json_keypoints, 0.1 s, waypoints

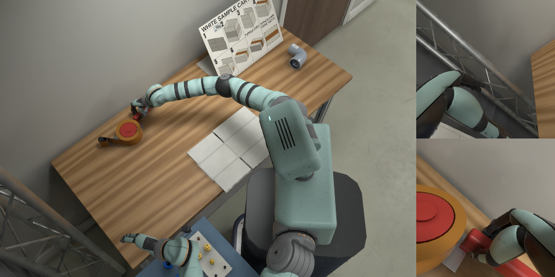R 680 -403 31, 14 22 -97, 85 -53 0, 16, tips 13 24 105, 17 52 105, 3 52 105. L 517 202 246, 41 -7 -91, -89 16 -42, 81, tips 13 10 103, 18 -89 104, 3 -89 105. Base. Camera 234 466 1419, 8 -49 -87, -99 -10 -4
{"right": {"points": [663.8, -429.3, 146.8, 664.9, -393.1, 31.0, 695.5, -412.2, 31.0], "thumb": [12.8, 23.5, 104.7], "index": [16.9, 52.0, 105.5], "middle": [2.9, 52.4, 105.0]}, "left": {"points": [467.3, 210.7, 355.0, 471.9, 210.0, 225.0, 561.8, 193.9, 267.2], "thumb": [12.7, 10.3, 103.3], "index": [17.8, -89.0, 104.3], "middle": [3.4, -89.5, 105.3]}, "base": [0.0, 0.0, 0.000]}

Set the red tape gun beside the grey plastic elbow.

{"right": {"points": [637.1, -427.4, 152.4, 644.5, -394.7, 36.7, 663.1, -405.7, 36.8], "thumb": [15.1, 50.0, 94.1], "index": [16.2, 33.6, 98.3], "middle": [3.4, 43.1, 101.1]}, "left": {"points": [467.5, 211.2, 354.6, 472.5, 209.9, 224.6, 562.2, 193.9, 267.1]}, "base": [0.6, 0.0, 0.000]}
